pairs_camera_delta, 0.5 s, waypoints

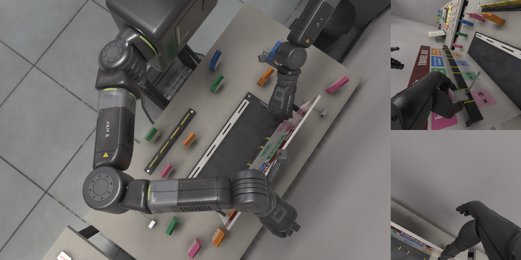R 199 196 813, -1 13 99, 81 59 -7, 96, tips 15 -12 123, 21 106 124, 4 106 125, -13 107 122, -28 104 102. L 299 -49 1067, 48 47 74, 59 -80 12, 11, tips 14 -29 124, 15 -66 125, 6 -45 63, -10 -43 56, -22 -42 51. Base. Camera 1302, 0 -13 -99

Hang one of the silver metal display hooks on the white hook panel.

R: position x=-1 y=-1 z=+1 rotation rx=-0.1 ry=+0.1 rz=+0.0 | L: position x=+1 y=+0 z=+1 rotation rx=+0.1 ry=+0.0 rz=+0.0 grip=+5 thumb thumb_x=+0 thumb_y=+3 thumb_z=+0 index index_x=+0 index_y=-3 index_z=+0 middle middle_x=+0 middle_y=+1 middle_z=+1 ring ring_x=+0 ring_y=+0 ring_z=+0 little little_x=+0 little_y=+0 little_z=+0 | base forward=+0 left=+0 turn_left=+0.0
